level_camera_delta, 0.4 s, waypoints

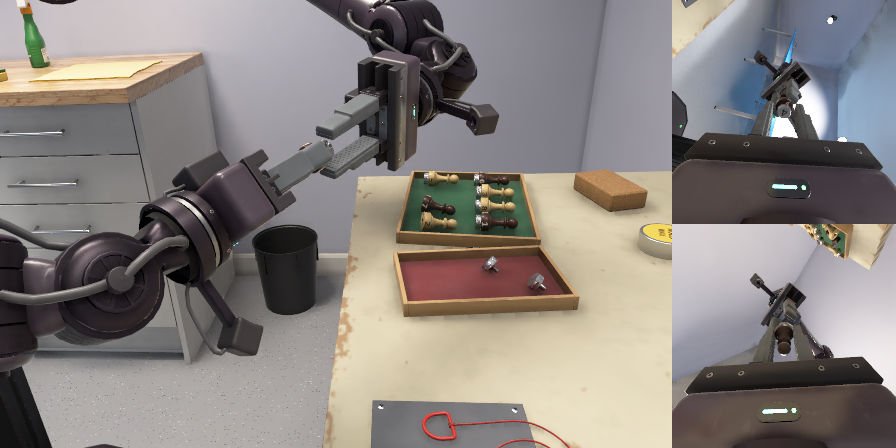R -36 157 463, 62 -12 78, -59 58 56, 26. L -10 152 490, -62 15 -77, 0 -98 -19, 31. Camera 350, -2 43 90, 100 5 0

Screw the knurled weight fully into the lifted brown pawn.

R500500500435515418474 L499500501562485581500
